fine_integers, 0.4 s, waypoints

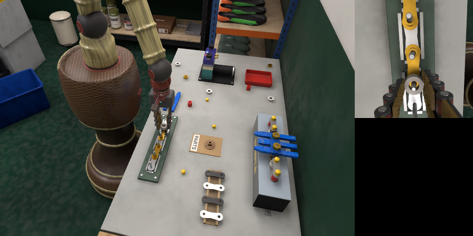R 391 -276 857, 0 0 -100, -100 6 0, 28. Base. Camera 562 -970 1623, -11 69 -72, 99 16 0
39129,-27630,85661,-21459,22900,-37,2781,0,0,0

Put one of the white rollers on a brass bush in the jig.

39114,-27648,84839,-21459,22902,-7,3998,5,14,1
